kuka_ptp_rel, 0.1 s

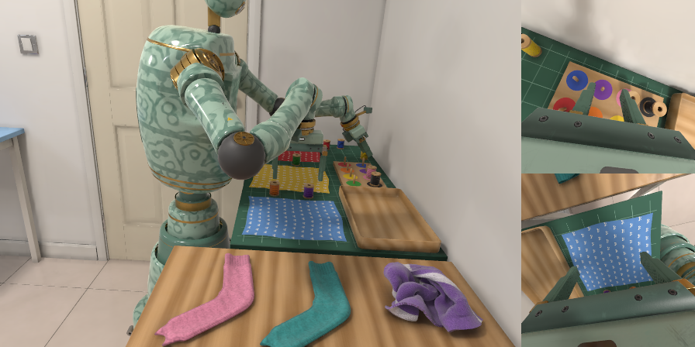R joints 51 59 -46 138 127 -137 30, 341 -250 163, 1 0 -100, -100 0 -1, 110. L joints 53 26 -47 91 52 -99 -100, 630 204 102, 57 9 -82, 16 -99 0, 45. Torso joints 310. Base. Camera 270 -1186 521, -3 93 -36, 100 5 4

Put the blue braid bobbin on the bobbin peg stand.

R: PTP_REL {A1 0.01, A2 -0.03, A3 -0.01, A4 -0.06, A5 0.00, A6 -0.01, A7 -0.02}
L: PTP_REL {A1 -0.44, A2 1.59, A3 0.95, A4 -0.18, A5 0.32, A6 -0.04, A7 0.98}
